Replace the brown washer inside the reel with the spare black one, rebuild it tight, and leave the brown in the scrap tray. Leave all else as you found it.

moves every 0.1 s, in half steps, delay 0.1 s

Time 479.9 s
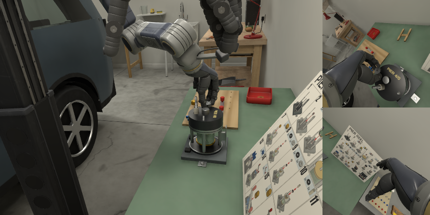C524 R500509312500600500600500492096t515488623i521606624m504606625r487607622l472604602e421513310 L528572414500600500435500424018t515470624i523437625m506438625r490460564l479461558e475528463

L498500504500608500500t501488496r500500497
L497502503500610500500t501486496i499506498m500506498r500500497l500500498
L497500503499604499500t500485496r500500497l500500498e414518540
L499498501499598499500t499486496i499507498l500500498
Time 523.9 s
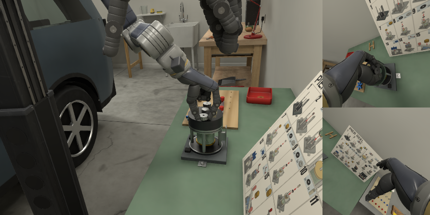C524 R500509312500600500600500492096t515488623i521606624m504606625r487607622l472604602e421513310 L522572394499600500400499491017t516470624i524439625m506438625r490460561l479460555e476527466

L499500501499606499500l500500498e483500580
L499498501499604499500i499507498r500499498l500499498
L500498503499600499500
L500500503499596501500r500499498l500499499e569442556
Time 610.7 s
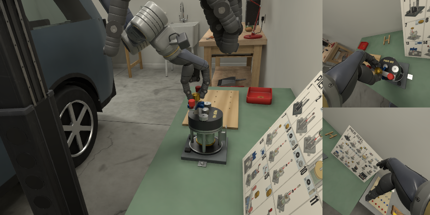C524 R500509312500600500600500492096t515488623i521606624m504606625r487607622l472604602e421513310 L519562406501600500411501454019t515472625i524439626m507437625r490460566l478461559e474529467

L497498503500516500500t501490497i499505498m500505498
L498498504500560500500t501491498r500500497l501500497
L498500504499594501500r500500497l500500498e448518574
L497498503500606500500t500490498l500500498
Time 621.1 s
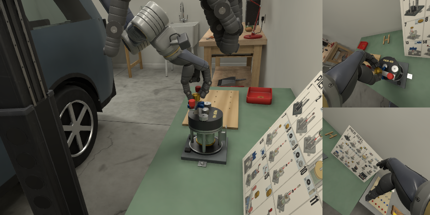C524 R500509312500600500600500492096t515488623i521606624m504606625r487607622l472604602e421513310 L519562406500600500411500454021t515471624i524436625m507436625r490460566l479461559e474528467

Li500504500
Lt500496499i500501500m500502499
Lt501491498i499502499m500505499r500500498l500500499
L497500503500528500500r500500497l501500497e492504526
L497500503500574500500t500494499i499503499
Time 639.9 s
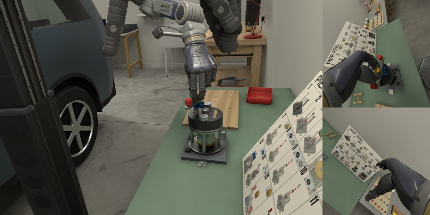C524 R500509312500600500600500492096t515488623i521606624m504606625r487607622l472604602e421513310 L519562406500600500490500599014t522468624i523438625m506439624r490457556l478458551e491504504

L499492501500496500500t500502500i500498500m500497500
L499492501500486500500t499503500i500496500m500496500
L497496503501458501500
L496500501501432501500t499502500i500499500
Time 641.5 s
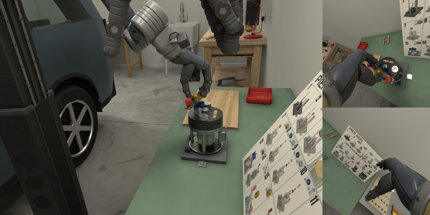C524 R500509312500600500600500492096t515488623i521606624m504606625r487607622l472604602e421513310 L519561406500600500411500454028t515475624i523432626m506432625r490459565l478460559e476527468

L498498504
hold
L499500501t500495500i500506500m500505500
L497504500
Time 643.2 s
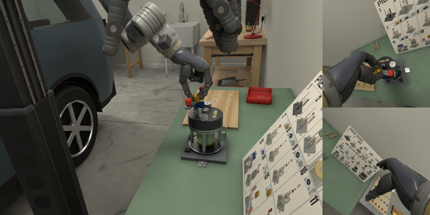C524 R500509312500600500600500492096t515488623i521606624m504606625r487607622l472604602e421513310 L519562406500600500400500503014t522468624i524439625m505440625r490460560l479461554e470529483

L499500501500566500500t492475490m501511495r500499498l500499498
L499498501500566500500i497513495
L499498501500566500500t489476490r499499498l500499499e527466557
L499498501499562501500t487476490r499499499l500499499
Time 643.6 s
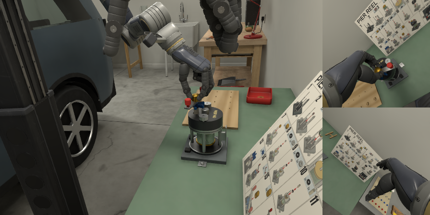C524 R500509312500600500600500492096t515488623i521606624m504606625r487607622l472604602e421513310 L519562406500600501410500545011t525466624i524441625m505440625r490459558l479460552e470526491

L502498509500544500500t495477490m500513494
L504498510499528499500t496476490i498509497m500514494r500499499l500499499
L504498510500522500500
L502498511500522500500
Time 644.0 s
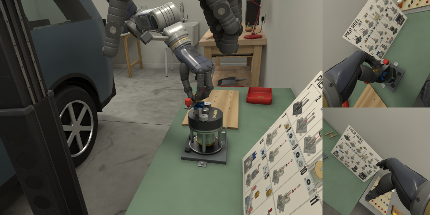C524 R500509312500600500600500492096t515488623i521606624m504606625r487607622l472604602e421513310 L518562405500600499433500574000t526456620i523445624m506439625r490458556l478458551e477519500

L501498510501520499500
L501498510501524499500e530470516
L502500511503540500500i499512495m499515493r500499500
L502500511503556500500
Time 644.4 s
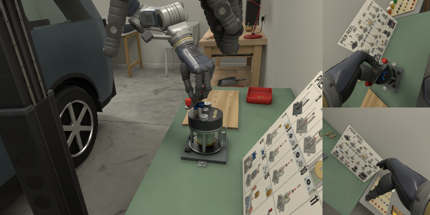C524 R500509312500600500600500492096t515488623i521606624m504606625r487607622l472604602e421513310 L518562405500600499445501584000t526453620i522445624m507440625r490458556l478458551e480515503

L505500512501562499500t493487494
L505498512500558500500
L504498513500536500500i497513495
Lm499512495
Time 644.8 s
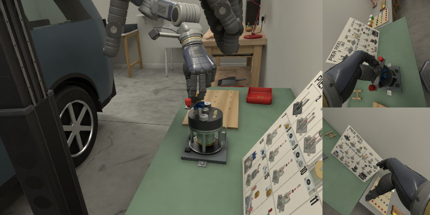C524 R500509312500600500600500492096t515488623i521606624m504606625r487607622l472604602e421513310 L518562405500600499485501599000t528451619i525444625m506443624r490457556l478458551e491503505

hold
hold
L498498504500500500500
hold
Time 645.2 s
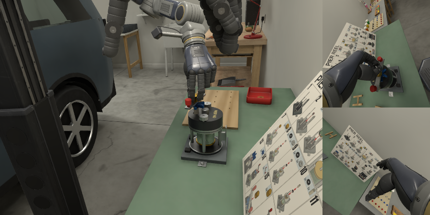C524 R500509312500600500600500492096t515488623i521606624m504606625r487607622l472604602e421513310 L518562405500600499491501600000t528450619i525443625m505444624r490457556l478458551e491503504

L498500507t492488494i496515494m500512494
hold
L497498503500500500500
hold
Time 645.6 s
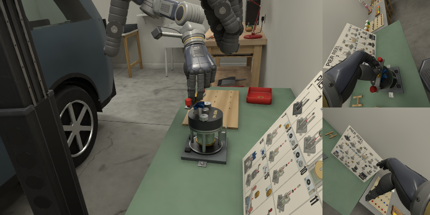C524 R500509312500600500600500492096t515488623i521606624m504606625r487607622l472604602e421513310 L518562404500600498491502600000t527451619i524444625m506445624r490457556l478458551e491503504

Lt493487494
Lt493488494i497515495
Lt495489494i497514495
L501500510503498500500t494494496i497510496m499506496r500500501l500500501
L505500517506498500500t491509501i499498499m500496499r500503503
L506500519t490524504i500487501m500487501r500503506l501502505
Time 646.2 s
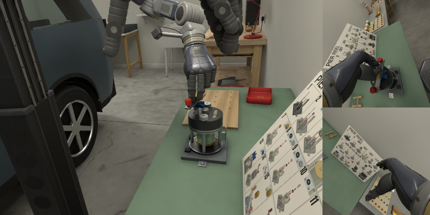C524 R500509312500600500600500492096t515488623i521606624m504606625r487607622l472604602e421513310 L518562404499600498490502600000t526451619i523443626m506446624r490457557l478458551e491503504

L506500516504500499500t489529505i501485501m501486501r500501505l501503507
Lt487532507i501489501m500487502r500500504
Lt485532506i501494500m500495501r500500502l500501504
Lt486522502r500500502
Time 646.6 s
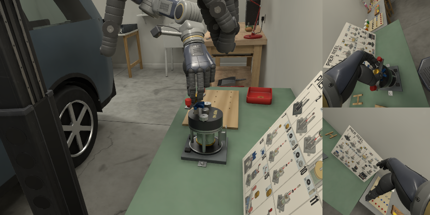C524 R500508312500600500600500492096t515488623i521606624m504606625r487607622l472604602e421513310 L518562406500600500490500600031t518475623i524429626m506430625r490460563l479461558e492502504

Lt498501500i500501499r500500502
L496494498t503492500r500500502
L493490498t505490500r500500502
L496492501t503493500
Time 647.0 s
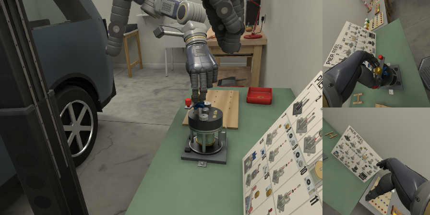C524 R500509312500600500600500492096t515488623i521606624m504606625r487607622l472604602e421513310 L519562406500600500490500600035t514480624i524430625m506430625r490460565l478461559e492502504

Li500501500
L500498503
hold
hold
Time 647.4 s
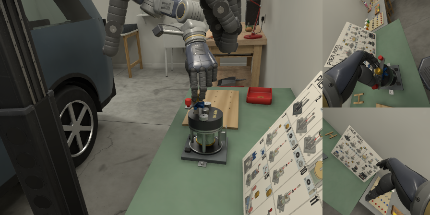C524 R500509312500600500600500492096t515488623i521606624m504606625r487607622l472604602e421513310 L519561406500600500490500600031t515476624i524431625m506430625r490460566l478461559e492502504

hold
hold
hold
hold
L497498503
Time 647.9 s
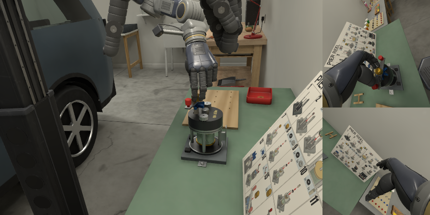C524 R500509312500600500600500492096t515488623i521606624m504606625r487607622l472604602e421513310 L519561406500600500490500600031t515476624i524431625m506430625r490460566l478461559e492502504

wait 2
L497500503500498500500i500501500m500501500
L497500503500496500500t501497500i500502500m500502500
L497498503499494499500t501490498i499505499m500505498r500500498l501499498
L497498503499490499500t500497500i500502500m500502500r499500500l501500500
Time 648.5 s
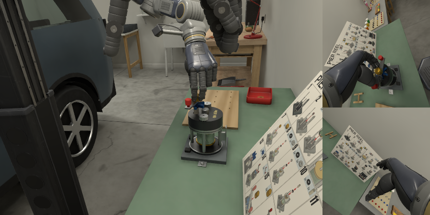C524 R500509312500600500600500492096t515488623i521606624m504606625r487607622l472604602e421513310 L519561406500600500489500599029t515476624i524432625m506431625r490460566l478461559e492502505

L497500503500464500500t500502500i500499500m500499500r500500501
L497500500501436501500t500504501r500500501l500500501
L497498500500418500500
L497498500499410499500
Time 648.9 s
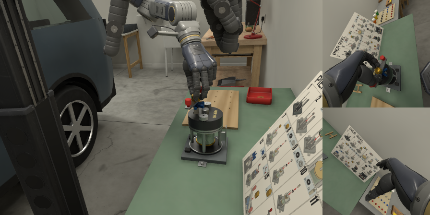C524 R500509312500600500600500492096t515488623i521606624m504606625r487607622l472604602e421513310 L519561406499600500463499593027t515474624i523433625m506432625r490460566l479461559e487507505

L499498501500404497500
L501498501501402499500t500499500e450568424
L501498501500404500500
L499500501501404501500e490532412
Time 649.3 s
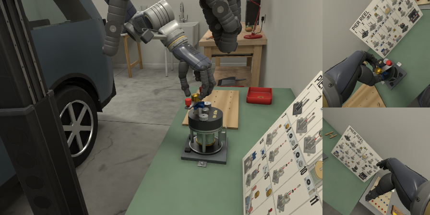C524 R500508312500600500600500492096t515488623i521606624m504606625r487607622l472604602e421513310 L519561406500600500412500548028t515475624i523432625m506432625r490460566l479461559e474524494

L497502503503428500500
L497500503501468499500
hold
hold
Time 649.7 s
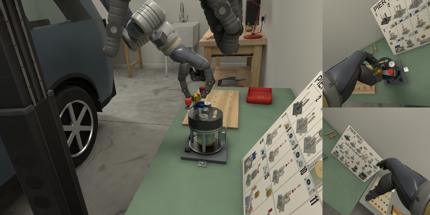C524 R500509312500600500600500492096t515488623i521606624m504606625r487607622l472604602e421513310 L519561406500600500400500500028t515474624i523432625m506432625r490460566l479461559e472528481

L496500504
hold
Lt500495500i500504500m500504500
L499504501
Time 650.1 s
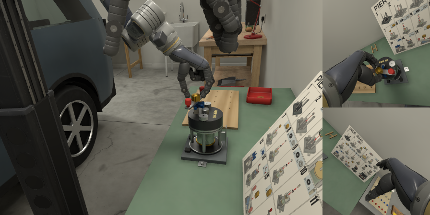C524 R500509312500600500600500492096t515488623i521606624m504606625r487607622l472604602e421513310 L519561406500600500400500500028t515474624i523432625m506432625r490460566l479461559e472528481

L500508503t500495500i500504500m500504500
L498506504t499500500i500505500m500505500
hold
Lt500499500i500501500m501500500
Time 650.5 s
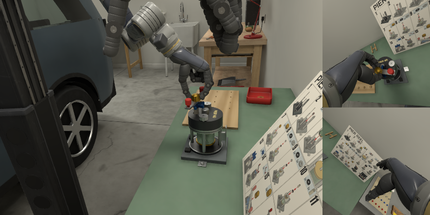C524 R500509312500600500600500492096t515488623i521606624m504606625r487607622l472604602e421513310 L519562406500600500400500500020t515471625i524436625m506436625r490460566l479461559e472528481

Lt501487496i499505498m500503498r500500499l500500499
Lt503476492i498509496m499508496r500500497l500500497
L496500501500504500500t504470488i498513495m499512494
L499498501500526500500t503481494i499510497m500508497r500500497l501499497
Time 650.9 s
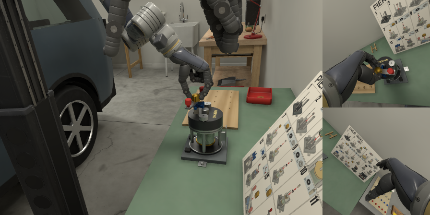C524 R500509312500600500600500492096t515488623i521606624m504606625r487607622l472604602e421513310 L519562406500600500400500500016t515469624i523437625m506438625r490460564l479461558e472528481

L499498501500548500500r500500497l501499498e498492542
L499498501500556500500t502480494i498511497m500508497l501499498
L499498501500558500500t500477492i498513496m500509496r500500497l500500498
L497498500499558499500t498475490i497514495m500510496l500500498e517472552
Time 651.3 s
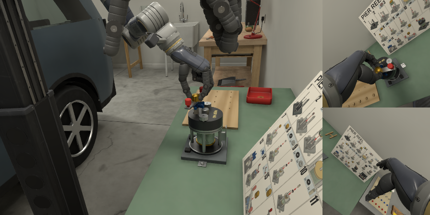C524 R500509313500600500600500492096t515488623i521606624m504606625r487607622l472604602e421513310 L519562407500600501406500533015t519468624i524437625m506439624r490460561l479460555e471527488

L496498498497558500500t496475489i497515494r500499497l500500498
L497498497499558501500l500499498
L496498496499558501500t492476490i498516494r500499498
L493498495499558501500t489476490i498517494m501506496r500499498l500499499
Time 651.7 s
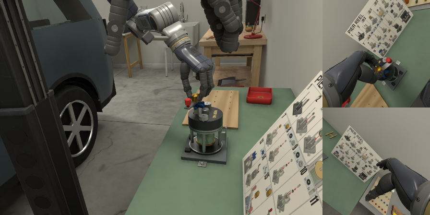C524 R501509313500600500600500492096t515488623i521606624m504606625r487607622l472604602e421513310 L519562407500600500432500573012t526466623i523436625m505443624r490459558l479459552e478517501

L492498494500556500500t486477490m501505497l500499499e552440528
L492496494500542500500t484477490r499499499
L490496495499528501500t482477490r499499499
L489496494499522501500
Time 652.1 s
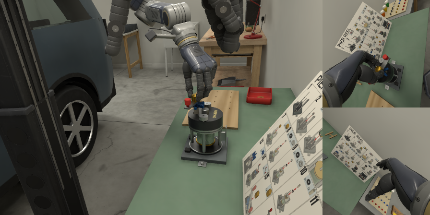C524 R501509313500600500600500492096t515488623i521606624m504606625r487607622l472604602e421513310 L520563407501600500455500589011t527465623i523436625m505444623r490458556l478458551e485509505

L489496494499522501500t481477490m501504498
L487496495500524503500
L487496495501522501500
L487498495500514500500
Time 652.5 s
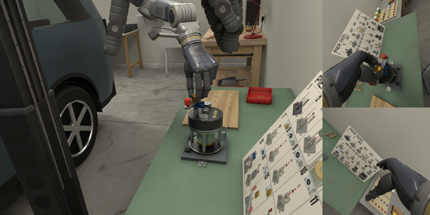C524 R501509313500600500600500492096t515488623i521606624m504606625r487607622l472604602e421513310 L520562407501600500470500595011t527466623i523435625m505444623r490457556l478458551e489504506

L496498501500500500500
hold
hold
hold
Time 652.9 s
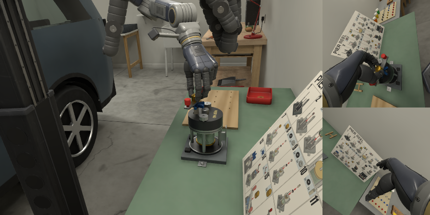C524 R500509312500600500600500492096t515488623i521606624m504606625r487607622l472604602e421513310 L520562407501600500469500595011t527466623i523435626m505443624r490457556l478458551e489504506

hold
Lt484478491i498517494m501503498
Lt493490497i500508498m501501499
L494498500500502500500t500501500i500499500m500499500
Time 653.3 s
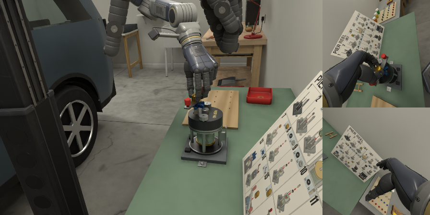C524 R500509312500600500600500492096t515488623i521606624m504606625r487607622l472604602e421513310 L520562407501600500469500595012t527466623i523435626m505443623r490457556l478458551e489504506

Lt500502500i500499500m500498500
Lt498503500i499497500m500497500
L494492500t498504500i500497500m500496500
L496482501t495510501i500492500m500489501r500501502l500501502
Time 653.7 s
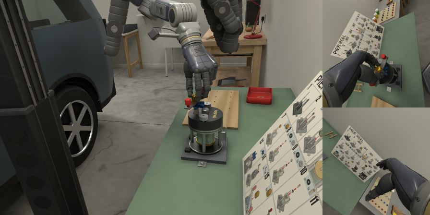C524 R500509312500600500600500492096t515488623i521606624m504606625r487607622l472604602e421513310 L520562407501600500469500595017t528468623i523432626m505440624r490457556l478458551e489504506

L499468501t492518501i500485500m500477501r500501504
L500454506t491519501i500485500m501476501r501503505l501502506
L498436521500492500500t493513500i500491499m501486500r500501506l501501503
L495422539500484500500t495507500m501496500r500500504e493470536
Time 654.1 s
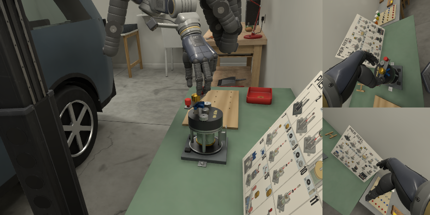C524 R500509312500600500600500492096t515488623i521606624m504606625r487607622l472604602e421513310 L519554407501600500469500595055t519487624i523417626m506417625r490460560l478460555e490502507

L490424560500480500500r500499503l501501503e479468551
L488434579500478500500t498501500r500500502
L484446590501478501500r500500502
L484456593500478503500r500500502l500500502
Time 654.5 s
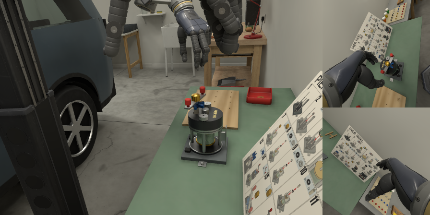C524 R500509312500600500600500492096t515488623i521606624m504606625r487607622l472604602e421513310 L518539421501600500454500589061t516491624i523416625m506415625r490460565l479461558e485496518

L485464597500476503500r500500501
L487470598500476500500e412476558
L485480594500478500500
L486490588501482501500
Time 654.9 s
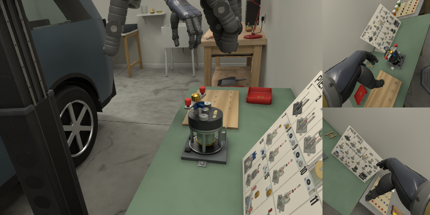C524 R500509313500600500600500492096t515488623i521606624m504606625r487607622l472604602e421513310 L515531442501600500439501580060t515491624i523416625m506415625r490460566l479461560e467492531

L488504573501486501500
L490516555501488501500
L493520531500492500500
L498518513500496500500
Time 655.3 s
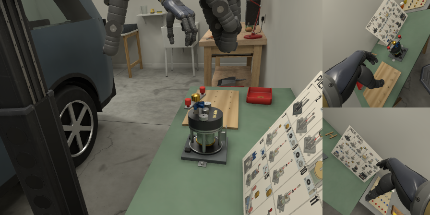C524 R500508313500600500600500492096t515488623i521606624m504606625r487607622l472604602e421513310 L513533457500600500431500573060t515491624i523416625m506415625r490460566l479461560e449491537

hold
L499502501
hold
hold
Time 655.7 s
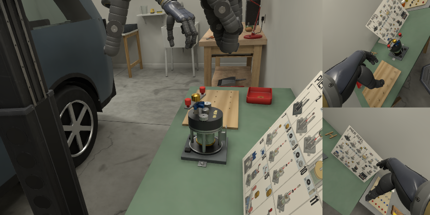C524 R500509312500600500600500492096t515488623i521606624m504606625r487607622l472604602e422513310 L513535457499600500431500572060t515491624i523416625m506415625r490460566l479461560e446492537

hold
hold
hold
hold
hold
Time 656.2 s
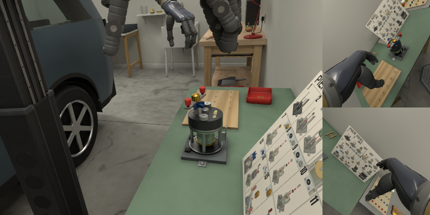C524 R500509313500600500600500492096t515488623i521606624m504606625r487607622l472604602e421513310 L513535457500600500431500572060t515491624i523416625m506415625r490460566l479461560e446492537

hold
hold
hold
hold
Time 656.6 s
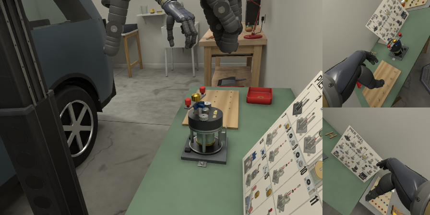C524 R500509313500600500600500492096t515488623i521606624m504606625r487607622l472604602e421513310 L513535457500600500431500572060t515491624i523416625m506415625r490460566l479461560e446492537

done
